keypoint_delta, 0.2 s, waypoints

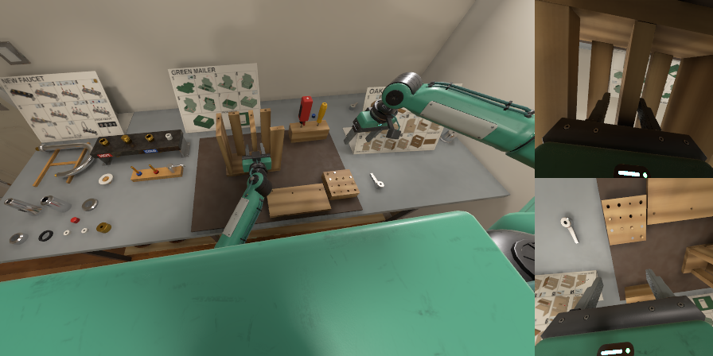R 334 486 467, -9 99 12, -98 -6 -20, 80. L -56 583 515, -14 14 98, -99 -1 -14, 50. Base. Head -9 58. Camera 707, 0 85 52, 100 0 0

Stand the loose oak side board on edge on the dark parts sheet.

R484522461480508488484492477 L500501499500500500500500500 B500500500
